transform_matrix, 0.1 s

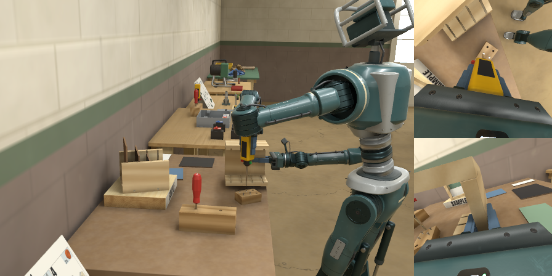R 506 24 101, 75 66 1, 66 -75 -6, 18. L 404 221 205, -1 0 -100, -100 7 1, 42. Base. Camera -550 1544 680, 64 -72 -25, -75 -67 1
right matrix: 0.037 0.656 0.754 0.506 -0.051 -0.752 0.657 0.024 0.998 -0.063 0.006 0.101; gripper: 0.018
left matrix: -0.067 -0.998 -0.009 0.404 -0.998 0.067 0.003 0.221 -0.002 0.010 -1.000 0.205; gripper: 0.042
base: 0.000 0.000 0.000

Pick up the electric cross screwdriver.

right matrix: 0.004 0.658 0.753 0.506 -0.032 -0.753 0.658 0.024 0.999 -0.026 0.018 0.095; gripper: 0.000
left matrix: -0.067 -0.998 -0.008 0.403 -0.998 0.067 0.004 0.221 -0.003 0.008 -1.000 0.207; gripper: 0.032
